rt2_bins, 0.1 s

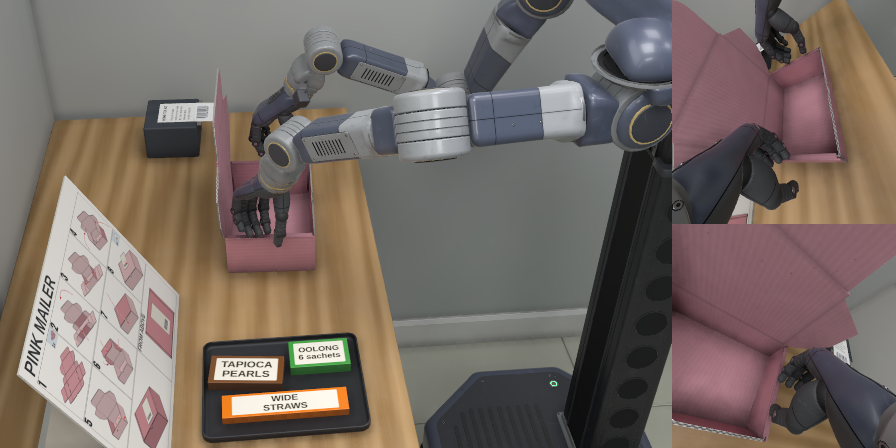R 552 -241 99, -14 0 -99, 96 -24 -13, 32, tips 15 23 124, 21 70 125, 4 70 125, -12 71 121, -27 74 109. L 577 13 99, 0 18 -98, -46 87 16, 32, tips 15 -23 124, 21 -69 125, 4 -70 125, -13 -71 121, -27 -74 110. Base. Camera 590 1273 1080, -8 -79 -61, -100 9 1

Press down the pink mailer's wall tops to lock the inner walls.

0 127 124 139 128 128 128 165 128 128 128 128 128 128 128 128 128 128 128 128 128 128 128 127 132 138 128 128 128 161 128 128 128 129 128 128 128 128 128 128 128 128 128 128 128 128 128 128
